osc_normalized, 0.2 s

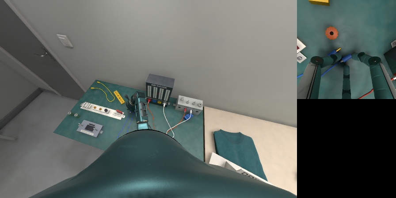R 515 80 821, 16 -8 -98, 7 -99 9, 33, tips 0 -25 152, 22 12 152, -22 12 152. Base. Camera 101 -5 1598, 55 -4 -83, -7 -100 0

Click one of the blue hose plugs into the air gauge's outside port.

[0.000, 0.003, -0.046, 0.000, 0.000, 0.000, 0.67, 0.000, 0.019, 0.000, -0.012, -0.006, 0.000, 0.013, -0.006, 0.000, 0.000, 0.000, 0.000]
